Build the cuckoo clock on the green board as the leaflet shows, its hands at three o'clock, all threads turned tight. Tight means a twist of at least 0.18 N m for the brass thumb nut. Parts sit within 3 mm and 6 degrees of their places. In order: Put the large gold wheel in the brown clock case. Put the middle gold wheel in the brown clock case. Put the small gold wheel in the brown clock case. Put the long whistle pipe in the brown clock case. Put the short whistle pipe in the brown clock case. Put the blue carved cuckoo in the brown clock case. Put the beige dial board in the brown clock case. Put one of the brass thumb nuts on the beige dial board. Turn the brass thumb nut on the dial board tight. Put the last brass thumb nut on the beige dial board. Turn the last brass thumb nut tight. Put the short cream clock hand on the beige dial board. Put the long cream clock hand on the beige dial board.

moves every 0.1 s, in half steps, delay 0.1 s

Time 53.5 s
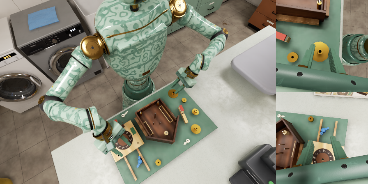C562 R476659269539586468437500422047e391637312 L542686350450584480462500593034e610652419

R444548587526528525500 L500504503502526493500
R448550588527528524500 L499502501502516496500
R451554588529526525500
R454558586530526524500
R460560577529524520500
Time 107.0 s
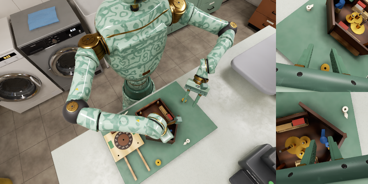C562 R523679290533594511543496410029e434617294 L559681324470576443411499546042e614640416

R447484505503564500500
R445492505503566497500
R446496503503568497500
R447498505503568497500
R450498505501568499500
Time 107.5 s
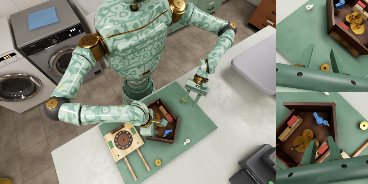C562 R509676291536593491483498402029e417616296 L558681324470576443411499546042e614640416

R450500505501568499500
R452500503503568497500
R452500503503566497500
R452500503501566499500
R453500505501568499500e494494503
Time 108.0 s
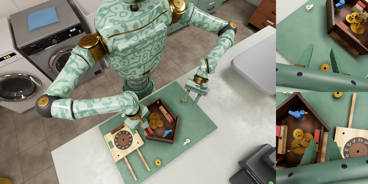C562 R496676292527592473429500430029e410617299 L558681324470576443411499546042e614640416

R455500504500568497503
R455500504499568499500
R452500503499568499500
R453500505500566500500
R450502505500566500500
